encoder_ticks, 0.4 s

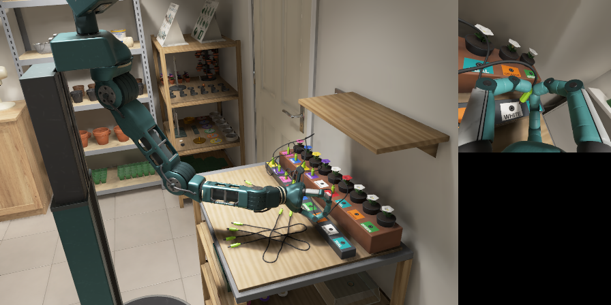R joints 35 26 64 76 -44 11, 671 -316 138, 83 -53 -15, -52 -85 10, 4, tips 0 -15 136, 4 3 135, -9 5 135. Torso joints 724. Base. Camera 115 -1185 808, 23 87 -43, 96 -28 -5
2446,2341,2773,2911,1550,2173,4,0,-15,136,4,3,135,-9,5,135,724,0,0,2048

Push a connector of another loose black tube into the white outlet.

2434,2375,2641,3003,1622,2054,0,0,-8,133,0,-1,130,-3,2,130,724,0,0,2048
